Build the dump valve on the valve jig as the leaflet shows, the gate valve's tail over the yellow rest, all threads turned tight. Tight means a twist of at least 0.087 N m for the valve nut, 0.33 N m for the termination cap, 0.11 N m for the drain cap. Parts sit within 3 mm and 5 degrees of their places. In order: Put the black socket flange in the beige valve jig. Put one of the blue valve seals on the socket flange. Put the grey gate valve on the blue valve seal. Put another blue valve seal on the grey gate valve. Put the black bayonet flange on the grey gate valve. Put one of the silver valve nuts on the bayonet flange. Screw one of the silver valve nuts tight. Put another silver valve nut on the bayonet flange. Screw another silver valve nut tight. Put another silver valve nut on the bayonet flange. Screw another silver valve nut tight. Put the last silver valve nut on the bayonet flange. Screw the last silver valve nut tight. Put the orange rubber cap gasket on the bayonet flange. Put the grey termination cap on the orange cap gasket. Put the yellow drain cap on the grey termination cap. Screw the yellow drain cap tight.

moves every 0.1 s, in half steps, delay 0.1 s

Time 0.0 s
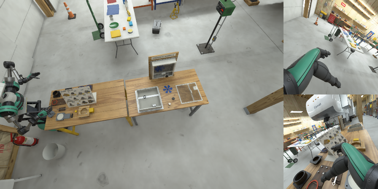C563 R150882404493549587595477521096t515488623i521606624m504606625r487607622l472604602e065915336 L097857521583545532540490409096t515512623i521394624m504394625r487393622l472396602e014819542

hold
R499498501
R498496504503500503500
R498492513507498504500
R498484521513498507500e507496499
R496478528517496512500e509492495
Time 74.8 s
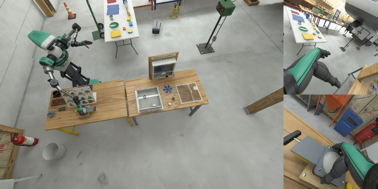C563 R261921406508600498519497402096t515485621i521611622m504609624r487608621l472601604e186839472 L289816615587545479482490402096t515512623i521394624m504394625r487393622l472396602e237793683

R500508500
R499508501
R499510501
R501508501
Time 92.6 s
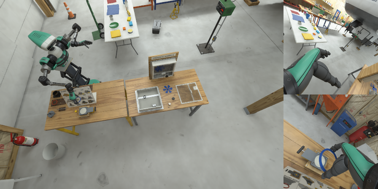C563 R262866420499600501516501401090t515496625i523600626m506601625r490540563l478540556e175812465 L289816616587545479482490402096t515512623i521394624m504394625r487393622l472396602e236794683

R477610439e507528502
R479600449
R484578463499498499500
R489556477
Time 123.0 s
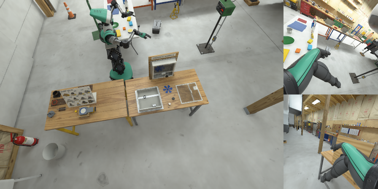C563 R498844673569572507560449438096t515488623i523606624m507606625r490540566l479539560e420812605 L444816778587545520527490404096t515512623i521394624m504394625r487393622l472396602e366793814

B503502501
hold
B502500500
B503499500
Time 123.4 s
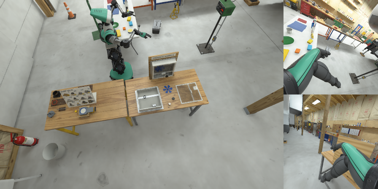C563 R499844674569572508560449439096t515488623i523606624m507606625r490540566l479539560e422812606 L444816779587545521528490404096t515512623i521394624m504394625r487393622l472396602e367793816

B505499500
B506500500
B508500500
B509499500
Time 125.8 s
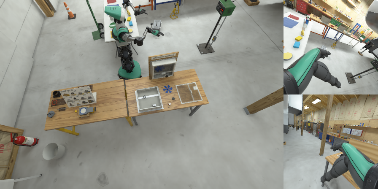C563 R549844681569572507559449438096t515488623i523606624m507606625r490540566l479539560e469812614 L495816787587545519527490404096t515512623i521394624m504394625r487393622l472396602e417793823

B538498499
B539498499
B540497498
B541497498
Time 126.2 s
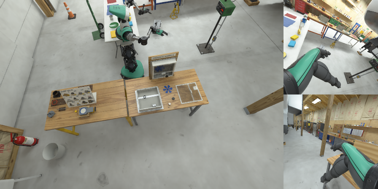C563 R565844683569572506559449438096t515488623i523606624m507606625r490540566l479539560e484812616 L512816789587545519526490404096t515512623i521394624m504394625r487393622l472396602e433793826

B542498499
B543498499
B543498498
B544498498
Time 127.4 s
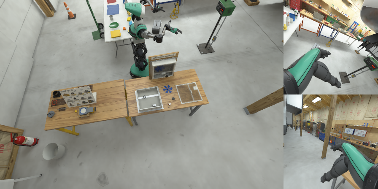C563 R619844689569572505558449437096t515488623i523606624m507606625r490540566l479539560e537812623 L568816796588545518525490404096t515512623i521394624m504394625r487393622l472396602e489793834

B547497498
B548497498
B548497498
B547497498
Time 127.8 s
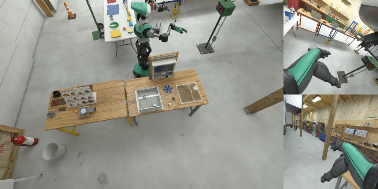C563 R641844690569572505558449436096t515488623i523606624m507606625r490540566l479539560e561812626 L590816798588545517524490403096t515512623i521394624m504394625r487393622l472396602e515793837

B547498499
B547498499
B547498498
B547497498
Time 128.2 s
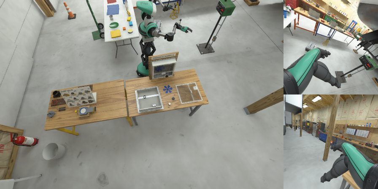C563 R658844693569572505558449436096t515488623i523606624m507606625r490540566l479539560e575812628 L608816800588545517524490403096t515512623i521394624m504394625r487393622l472396602e530793839

B547497498
B546497498
B546498498
B546498499
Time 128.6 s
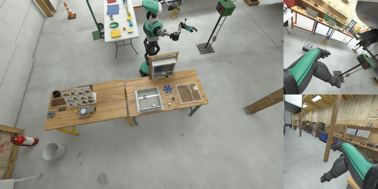C563 R680844694569572504557449436096t515488623i523606624m507606625r490540566l479539560e599812630 L630816802588545516523490403096t515512623i521394624m504394625r487393622l472396602e555793842

B545498499
B544498498
B544497498
B543497498
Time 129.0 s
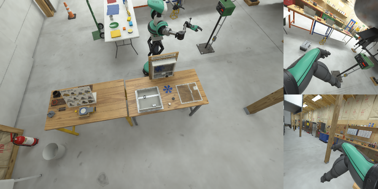C563 R698844696569572504557449436096t515488623i523606624m507606625r490540566l479539560e617812632 L649816804588545516523490403096t515512623i521394624m504394625r487393622l472396602e574793844

B542498498
B541498498
B541498499
B540498499
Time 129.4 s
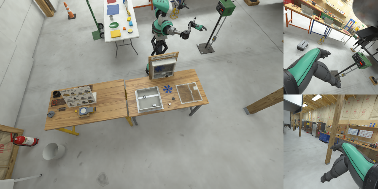C563 R713844697569572504557449435096t515488623i523606624m507606625r490540566l479539560e629812634 L664816805588545516522490403096t515512623i521394624m504394625r487393622l472396602e587793845

B539498499
B538498498
B537498498
B535498499
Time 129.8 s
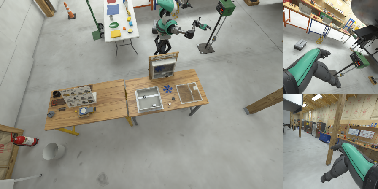C563 R729844698569572503556449435096t515488623i523606624m507606625r490540566l479539560e645812635 L681816807588545515522490403096t515512623i521394624m504394625r487393622l472396602e604793847

B534498499
B534498499
B533498499
B531498499
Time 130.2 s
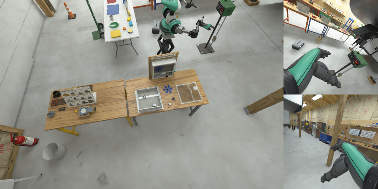C563 R743844699569572503556449435096t515488623i523606624m507606625r490540566l479539560e660812637 L695816808588545515522490403096t515512623i521394624m504394625r487393622l472396602e619793849

B530498498
B528499499
B527499499
B526499499
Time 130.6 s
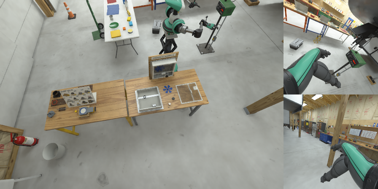C563 R755844700569572503556449435096t515488623i523606624m507606625r490540566l479539560e672812638 L708816809588545515521490403096t515512623i521394624m504394625r487393622l472396602e632793850

B525498499
B523499499
B521499499
B520499499
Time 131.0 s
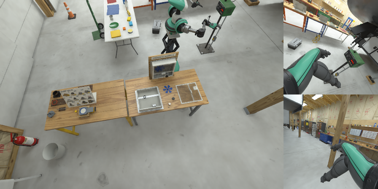C563 R765844701569572503556449434096t515488623i523606624m507606625r490540566l479539560e682812639 L718816810588545514521490403096t515512623i521394624m504394625r487393622l472396602e643793851

B519499500
B517499500
B515499499
B514499499
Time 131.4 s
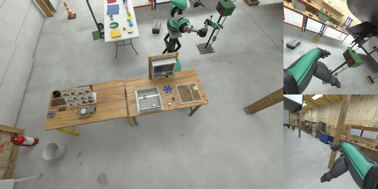C563 R774844701569572503556449434096t515488623i523606624m507606625r490540566l479539560e691812639 L727816811588545514521490403096t515512623i521394624m504394625r487393622l472396602e652793852

B513499500
B511499500
B509500499
B507500499
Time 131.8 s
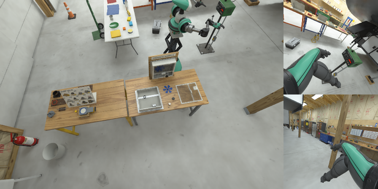C563 R778844701569572503556449434096t515488623i523606624m507606625r490540566l479539560e695812640 L731816811588545514521490403096t515512623i521394624m504394625r487393622l472396602e656793852

B506500500
B504500500
B502500500
hold
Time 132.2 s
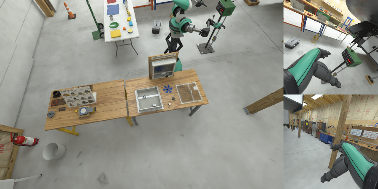C563 R780844702569572502555449434096t515488623i523606624m507606625r490540566l479539560e697812640 L733816811588545514520490403096t515512623i521394624m504394625r487393622l472396602e659793853

B502500499
B504500497
B507499495
B510499492
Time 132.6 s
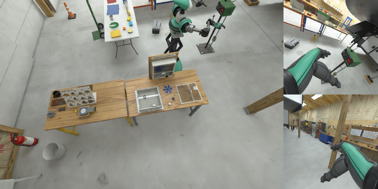C563 R780844701569572502555449434096t515488623i523606624m507606625r490540566l479539560e698812640 L734816810588545513520490403096t515512623i521394624m504394625r487393622l472396602e660793853

B513500490
B515500488
B518499486
B520498483
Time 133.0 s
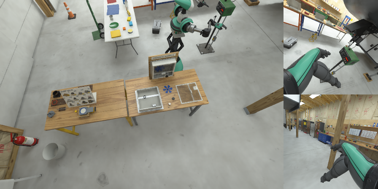C563 R786844696569572500553449432096t515488623i523606624m507606625r490540566l479539560e701812638 L743816807589545510516490402096t515512623i521394624m504394625r487393622l472396602e671793852

B523499481
B525499480
B528498478
B530498476
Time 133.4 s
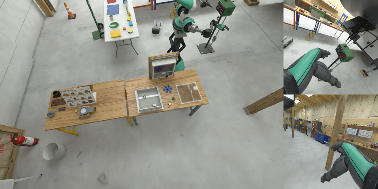C563 R792844689569572496549449429096t515488623i523606624m507606625r490540566l479539560e704812636 L755816802589545506512490401096t515512623i521394624m504394625r487393622l472396602e683793851

B532498474
B534498473
B536497472
B538498470
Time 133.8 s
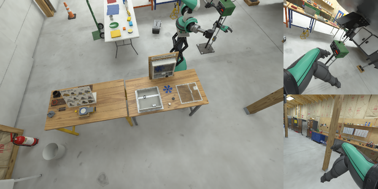C563 R801844678569572491544449426096t515488623i523606624m507606625r490540566l479539560e709812631 L773816793589545499504490401096t515512623i521394624m504394625r487393622l472396602e705793847

B539497468
B541497467
B542497467
B543497466
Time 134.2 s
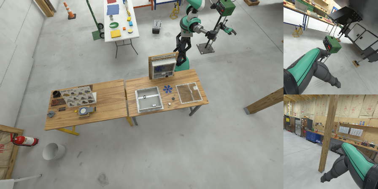C563 R813844661567572484536449422096t515488623i523606624m507606625r490540566l479539560e717812624 L797816779589545490494490401096t515512623i521394624m504394625r487393622l472396602e737793839

B544497465
B545497464
B546497463
B546496463
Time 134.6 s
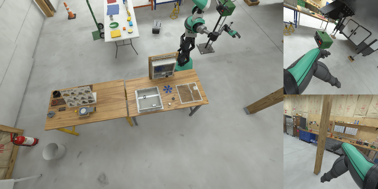C563 R821844646566572478528449419096t515488623i523606624m507606625r490540566l479539560e722812618 L817816765587545482485490402096t515512623i521394624m504394625r487393622l472396602e759793831

B546497463
B546497463
B546497463
B546496464
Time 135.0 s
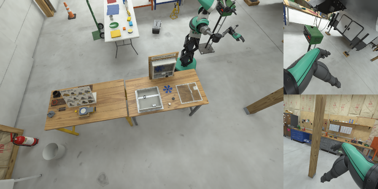C563 R830844627563572471520449416096t515488623i523606624m507606625r490540566l479539560e727812610 L838816745585545472474490404096t515512623i521394624m504394625r487393622l472396602e787793818

B546496464
B545497464
B544497464
B543497465
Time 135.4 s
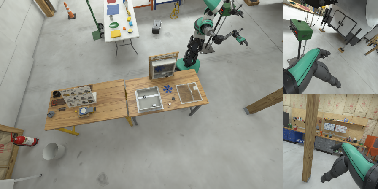C563 R836844605559572464510449414096t515488623i523606624m507606625r490540566l479539560e733812599 L858816721581545463463490408096t515512623i521394624m504394625r487393622l472396602e820793797

B543497467
B541497468
B539497468
B538497469
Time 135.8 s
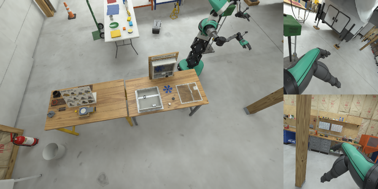C563 R840844589556572459502449414096t515488623i523606624m507606625r490540566l479539560e736812593 L871816703578545456455490411096t515512623i521394624m504394625r487393622l472396602e836793784

B537498471
B534498473
B532498474
B530498476
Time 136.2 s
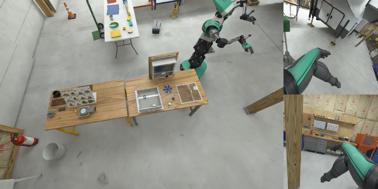C563 R841844571552572454494449414096t515488623i523606624m507606625r490540566l479539560e739812584 L883816682573545449447490416096t515512623i521394624m504394625r487393622l472396602e859793763

B528498478
B526499479
B524499481
B521499483
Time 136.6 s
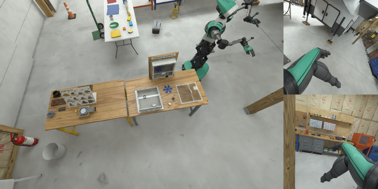C563 R841844559549572451489449415096t515488623i523606624m507606625r490540566l479539560e740812578 L890816667570545445442490419096t515512623i521394624m504394625r487393622l472396602e871793750

B518499486
B515499488
B513499490
B510499492
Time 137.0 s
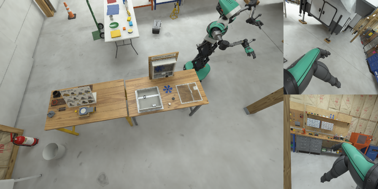C563 R841844552547572449486449415096t515488623i523606624m507606625r490540566l479539560e741812575 L894816659568545442440490421096t515512623i521394624m504394625r487393622l472396602e876793743

B507500494
B504500496
hold
hold
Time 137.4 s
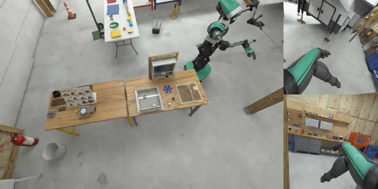C563 R841844549546572448485449415096t515488623i523606624m507606625r490540566l479539560e741812574 L895816655567545441438490422096t515512623i521394624m504394625r487393622l472396602e880793739

hold
hold
hold
hold
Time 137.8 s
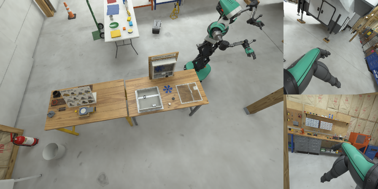C563 R841844550546572448485449415096t515488623i523606624m507606625r490540566l479539560e741812574 L895816656567545441438490422096t515512623i521394624m504394625r487393622l472396602e880793739

hold
hold
hold
hold
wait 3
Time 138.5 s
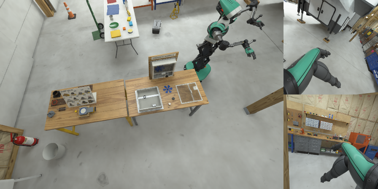C563 R841844550546572448485449415096t515488623i523606624m507606625r490540566l479539560e741812574 L895816656567545441438490422096t515512623i521394624m504394625r487393622l472396602e880793739

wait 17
L499504499500500503500
L497512497498502507500
L496520496497502514500
L494530494498502521500e503506506
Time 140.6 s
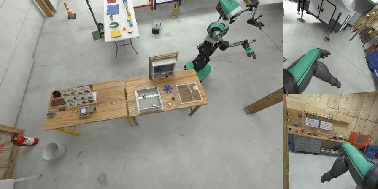C563 R841844550546572448485449415096t515488623i523606624m507606625r490540566l479539560e741812574 L895818655565547440438487423096t515512623i521394624m504394625r487393622l472396602e880794739

L490538493495504527500e500504508
L486546491493504534500e501508510
L478550491492504541500e503514511
L471554489490502548500e503514511
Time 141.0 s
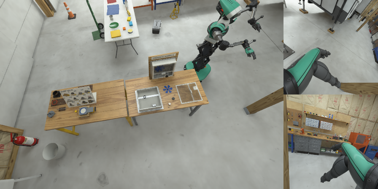C563 R841844550546572448485449415096t515488623i523606624m507606625r490540566l479539560e741812574 L891828653550559436442469425096t515512623i521394624m504394625r487393622l472396602e880796741

L462558486487500553500e504516516
L452556485484498559500e502516514
L441552484481496565500e502520517
L431542483477492572500e501522518
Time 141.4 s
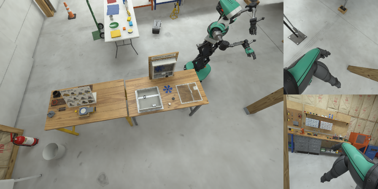C563 R841844550546572448485449415096t515488623i523606624m507606625r490540566l479539560e741812574 L882839650529566431458444429096t515512623i521394624m504394625r487393622l472396602e881798743

L424530478475488579500e501522521
L421512475474484583500e499520523
L421494473474478586500e499522523
L424474467472472590500e499524525
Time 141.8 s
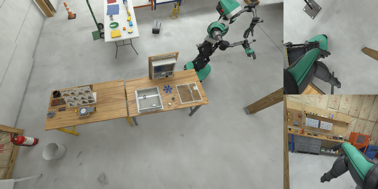C563 R841844550546572448485449415096t515488623i523606624m507606625r490540566l479539560e741812574 L865844645500560420504420440096t515512623i521394624m504394625r487393622l472396602e881803747

L433454464471466594500e498528527
L450432462471460597500e496528528
L471414461473456600500e495524527
L494406459476454603500e495524524
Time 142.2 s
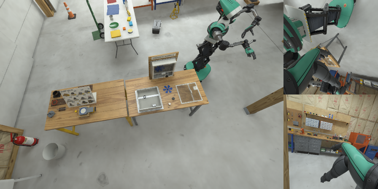C563 R841844550546572448485449415096t515488623i523606624m507606625r490540566l479539560e741812574 L852830635490536407575442470096t515512623i521394624m504394625r487393622l472396602e880808753

L517406457479454603500e497524517
L541410456482452603500
L566420459488450603500
L590434467492448602500
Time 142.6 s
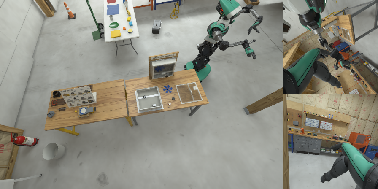C563 R841844550546572448485449415096t515488623i523606624m507606625r490540566l479539560e741812574 L860811626503522402599509505096t515512623i521394624m504394625r487393622l472396602e880813755

L611454474495446602500e498522513
L625476483500446602500e497518514
L633500492506448599500e495518515
L633524503509448596500e495522513
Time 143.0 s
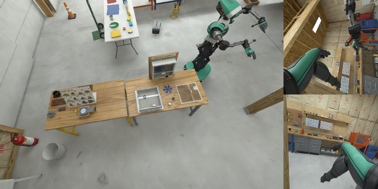C563 R841844550546572448485449415096t515488623i523606624m507606625r490540566l479539560e741812574 L881805623519529406568565534096t515512623i521394624m504394625r487393622l472396602e880816757

L627542512512450594500
L616560520515454591500
L601574528515458588500
L584582533516462584500e494522511
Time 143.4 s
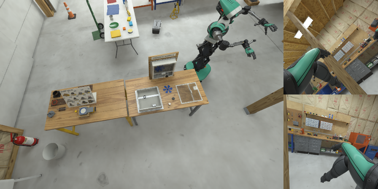C563 R841844550546572448485449415096t515488623i523606624m507606625r490540566l479539560e741812574 L907816626521552418499584554096t515512623i521394624m504394625r487393622l472396602e879819759

L567586536516466578500
L549588537518472574500
L534580536518474568500
L522576537517478564500e496510507
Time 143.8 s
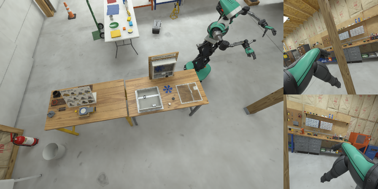C563 R841844550546572448485449415096t515488623i523606624m507606625r490540566l479539560e741812574 L919834633504569428444561556096t515512623i521394624m504394625r487393622l472396602e878822761

L510570534516482557500e496514507
L502560531514484550500
L497548525510488543500
L494540522509490536500
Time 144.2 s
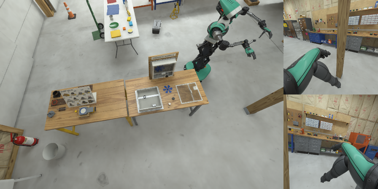C563 R841844550546572448485449415096t515488623i523606624m507606625r490540566l479539560e741812574 L920849641481573435417524551096t515512623i521394624m504394625r487393622l472396602e877824763

L492532518509492530500
L494522514506496524500
L496514510504498516500
L497508506503498509500
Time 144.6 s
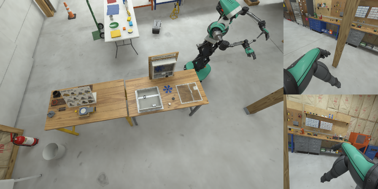C563 R841844550546572448485449415096t515488623i523606624m507606625r490540566l479539560e741812574 L919854644471572437413507548096t515512623i521394624m504394625r487393622l472396602e876824764

hold
hold
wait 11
B501500499
B503499498
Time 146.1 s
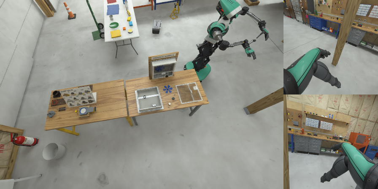C563 R841844550546572448485449415096t515488623i523606624m507606625r490540566l479539560e741812574 L919855644470572437412505548096t515512623i521394624m504394625r487393622l472396602e876824764

B505499497
B507498496
B509498494
B511497493
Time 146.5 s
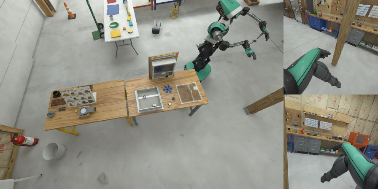C563 R841844547546572448484449416096t515488623i523606624m507606625r490540566l479539560e741812572 L920855640469572438413505549096t515512623i521394624m504394625r487393622l472396602e879824760

B513497492
B516496491
B518495489
B520495487
